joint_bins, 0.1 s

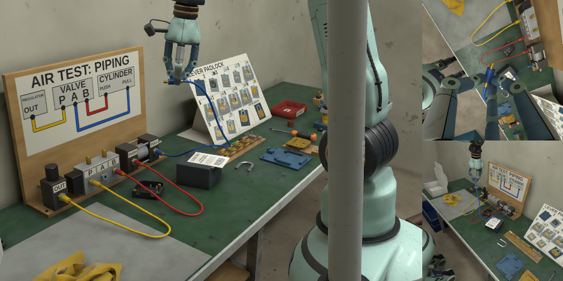R joints 6 4 94 7 71 46, 451 -22 377, 8 10 -99, 58 -81 -3, 5, tips 0 -22 145, 6 1 147, -3 1 146. Torso joints 280. Base. Camera -247 815 676, 53 -75 -40, -81 -58 2

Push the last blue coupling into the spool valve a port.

120 136 128 124 119 151 59 128 128 128 128 128 128 128 128 128 128 128 128 128
